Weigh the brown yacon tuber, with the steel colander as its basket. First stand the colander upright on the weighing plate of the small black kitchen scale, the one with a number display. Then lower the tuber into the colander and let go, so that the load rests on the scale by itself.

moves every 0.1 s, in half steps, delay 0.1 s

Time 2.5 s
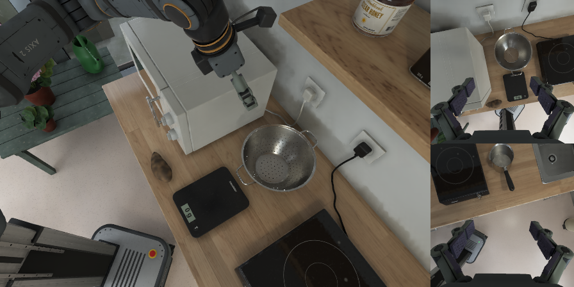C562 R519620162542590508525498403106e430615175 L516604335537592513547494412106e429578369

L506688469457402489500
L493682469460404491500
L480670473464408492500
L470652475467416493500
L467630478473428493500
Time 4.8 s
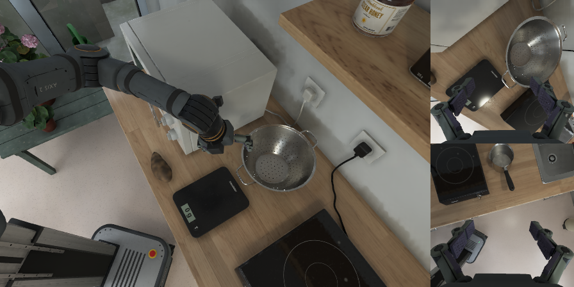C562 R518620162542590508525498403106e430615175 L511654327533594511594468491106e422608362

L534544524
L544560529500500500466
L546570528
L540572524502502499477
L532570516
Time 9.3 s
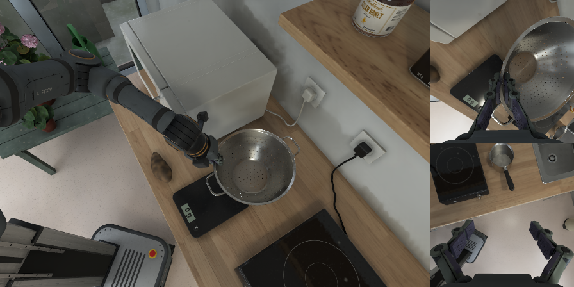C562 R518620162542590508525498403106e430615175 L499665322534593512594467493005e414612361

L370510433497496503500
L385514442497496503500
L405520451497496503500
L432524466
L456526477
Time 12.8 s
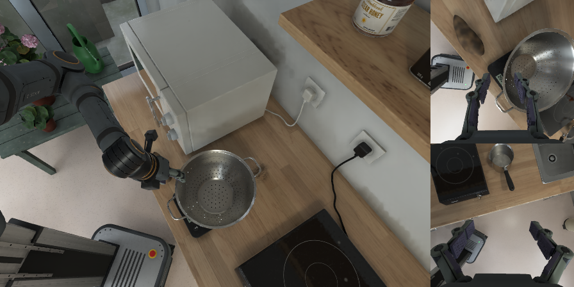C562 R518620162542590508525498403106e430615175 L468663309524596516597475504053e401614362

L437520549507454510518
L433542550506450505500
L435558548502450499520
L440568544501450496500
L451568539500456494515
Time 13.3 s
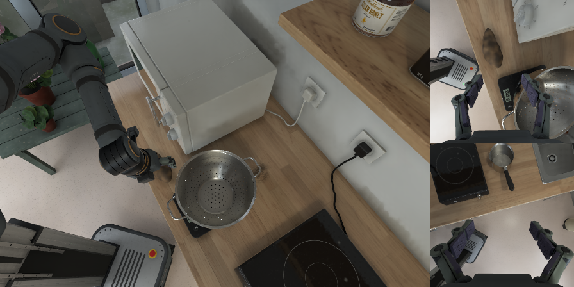C562 R518620162542590508525498403106e430615175 L457669318513596525592479533084e408596371

L461562532499462496500
L472546525499472496500
hold
L492512507
hold
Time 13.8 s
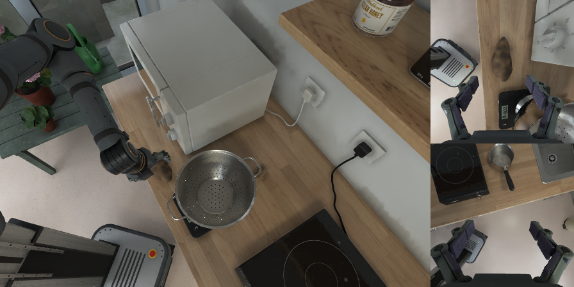C562 R518620162542590508525498403106e430615175 L451680323510596527582477552094e399599370

hold
hold
hold
L499512504
L501528510500498500500
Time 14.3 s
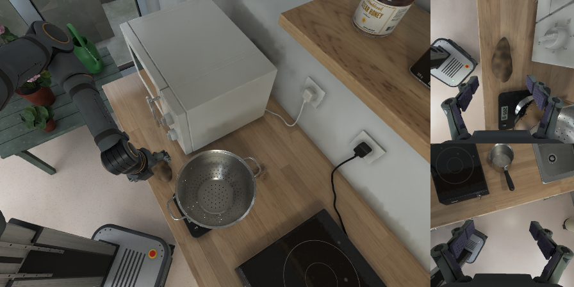C562 R518620162542590508525498403106e430615175 L451680323510596527582477552094e398600369

L503550516
L503562518
L503566518
L505564517
L504554515
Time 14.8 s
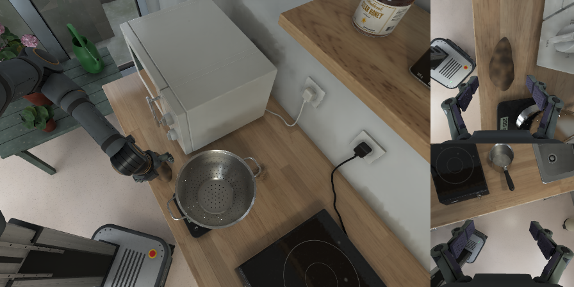C562 R518620162542590508525498403106e430615175 L453692327509596527581477553094e385614359

L503544512
L500528506
hold
hold
L496498501499500498460
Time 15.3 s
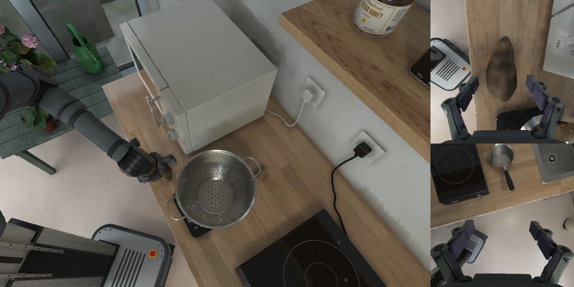C562 R518620162542590508525498403106e430615175 L453698328510596527581477553094e382618355

L498498501500500500460
L498498501500500500460
L498498501500498500460
L498498501500498500460
L498498501500500500460
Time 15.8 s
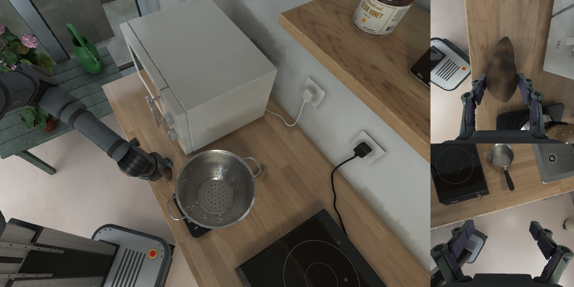C562 R518620162542590508525498403106e430615175 L453698328510596527581477554060e382618355

L498498499500500500490
L498498499502500499490
L498496499499500498490
L498486499
L498474499
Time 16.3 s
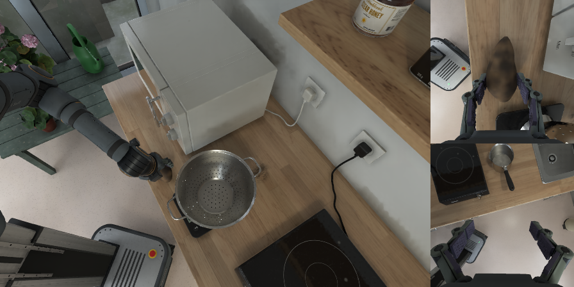C562 R518620162542590508525498403106e430615175 L453698328510596527581477554059e382619355

L497456497
L496444495
L496434493
L496434493
L496440493
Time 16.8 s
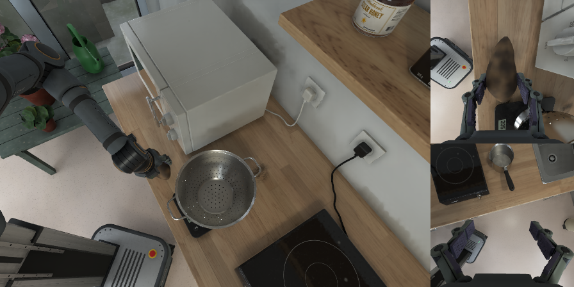C562 R518620162542590508525498403106e430615175 L453688328511596527581476554059e393605366

L494450493
L494466495501500502500
hold
hold
hold
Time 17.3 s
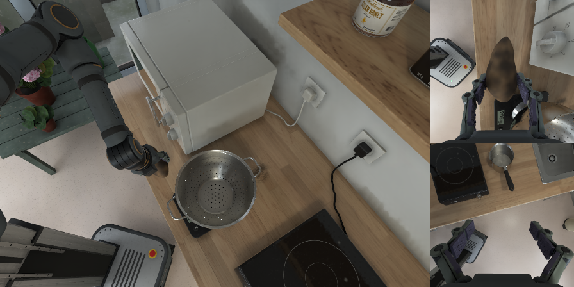C562 R519620162542590508525498403106e430615175 L453682327510596527581477554059e408590373

L496494499
hold
L498492499
L503478495504506501500
L507460490507514504500
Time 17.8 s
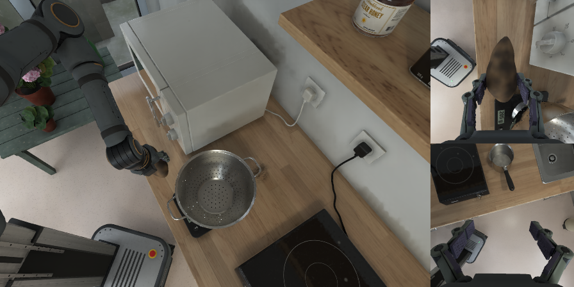C562 R518620162542590508525498403106e430615175 L453681327510596527581477554059e409589373

L518436482510524505500
L528418475510532507500e532492497
L544406466508538506500e507534490
L559404460506544507500e471600471
L575412456503546503500e453662439
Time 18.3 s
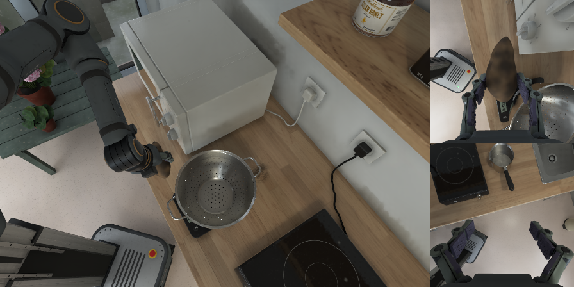C562 R519620162542590508525498403106e430615175 L460667321511595530592478534059e412592371

L586428452500548500500
L596454451495548497500
L602480450493550496500
L605508451492550494500
L604530449492550494500
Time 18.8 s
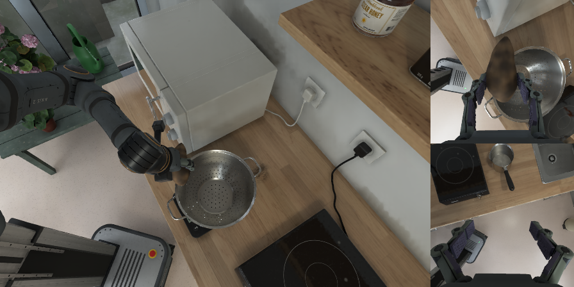C562 R518620162542590508525498403106e430615175 L479658312520596522598479503059e408625351

L594552452493548492500
L583570455495548491500
L566586462497548490500
L552596470498548492500
L538594479500542494500
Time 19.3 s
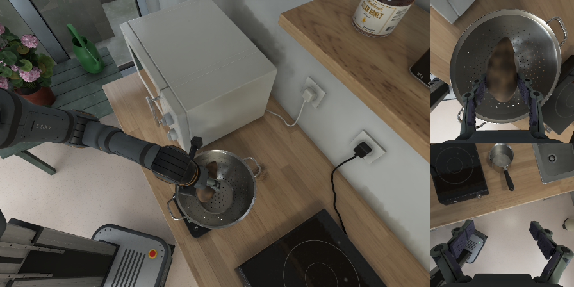C562 R518620162542590508525498403106e430615175 L496672304529595510593475473059e407638332

L525586486500534494500
L515570494501524496500
L508554498501516498500
L504538499501508498500
L500526500
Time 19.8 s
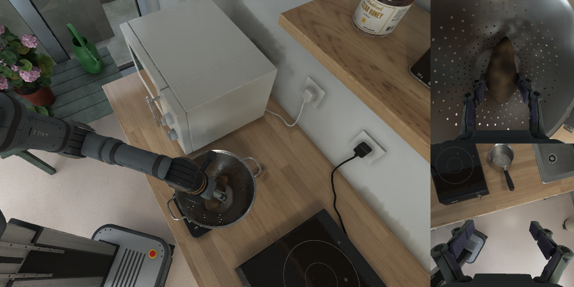C562 R518620162542590508525498403106e430615175 L500686303532595506586473457059e405640327

hold
hold
hold
hold
L498500499500500500521
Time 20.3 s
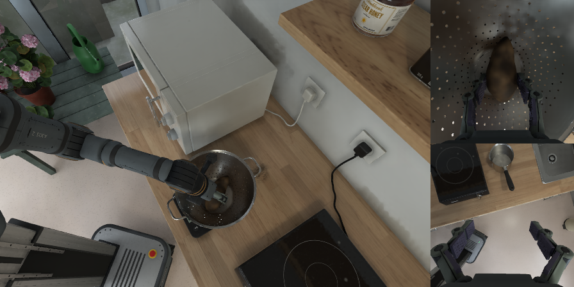C562 R518620162542590508525498403106e430615175 L500688303533594506586473457059e404640327

hold
hold
hold
L498498501
hold
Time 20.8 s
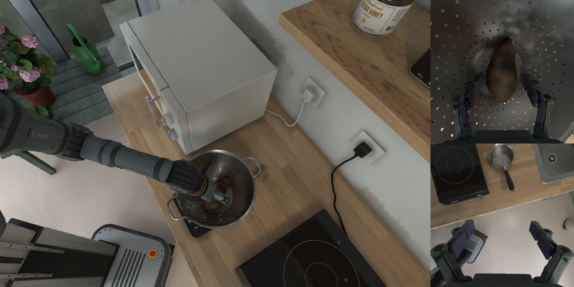C562 R518620162542590508525498403106e430615175 L500688303533594506586473457080e404641326

L496490501
L494478500
L491456498
L489432499
L487410499500502500500
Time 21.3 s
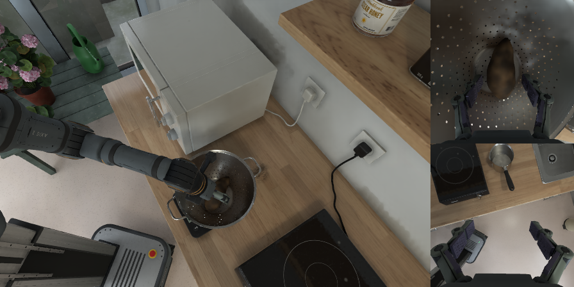C562 R518620162542590509525498403106e430615175 L499683303533594506586473457080e405640328

L487388499
L489372499
L492358500500502500500
L492350502
L493346504
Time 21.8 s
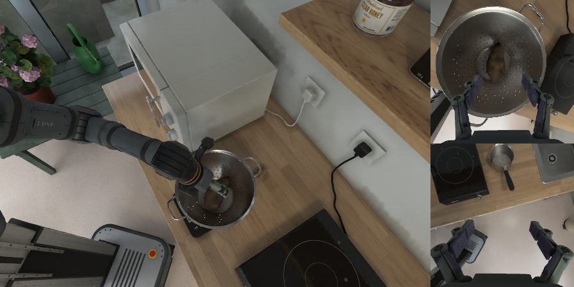C562 R518620162542590509525498403106e430615175 L498658303534594505585472456080e413633339

L492352509
L489366513
L487392518501498502500
L485422521
L484452517
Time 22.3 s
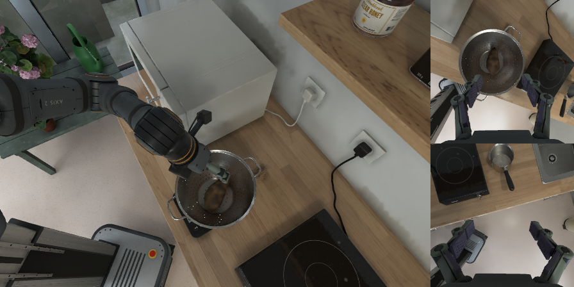C562 R518620162542590509525498403106e430615175 L496636304533594505585472456080e424620351

L489474512
hold
hold
hold
L496498501
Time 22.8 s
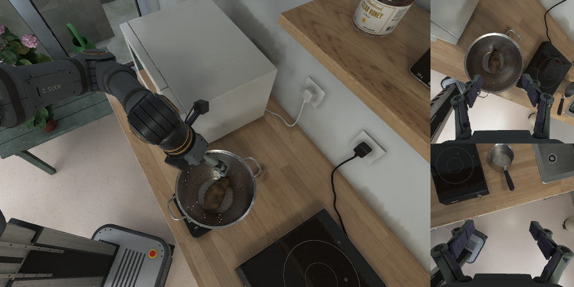C562 R518620162542590508525498403106e430615175 L495632306533594506586473457080e427609359

hold
hold
hold
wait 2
L494498502
hold
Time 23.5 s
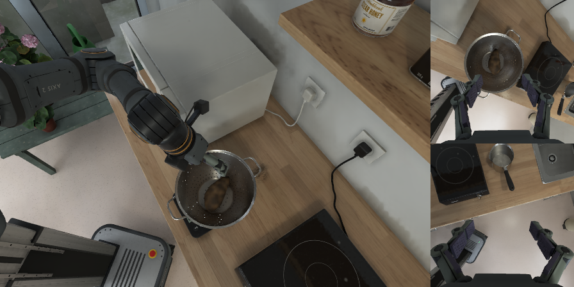C562 R518620162542590508525498403106e430615175 L495632306533594505586473457080e427608360

hold
hold
hold
hold
hold
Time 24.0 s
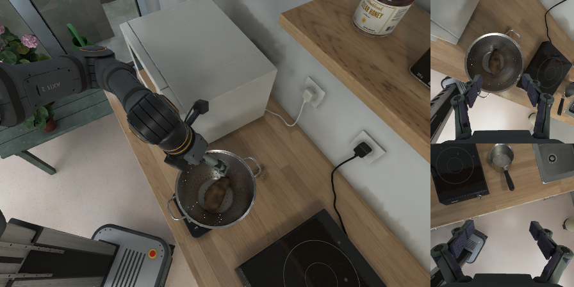C562 R518620162542590508525498403106e430615175 L495632306533594505586473457080e426608360

hold
hold
hold
hold
hold
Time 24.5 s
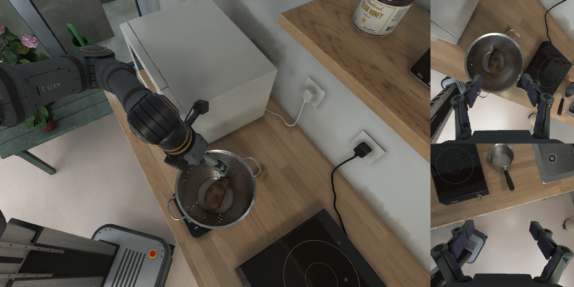C562 R518620162542590508525498403106e430615175 L495632306533594505586473457080e426608360

done
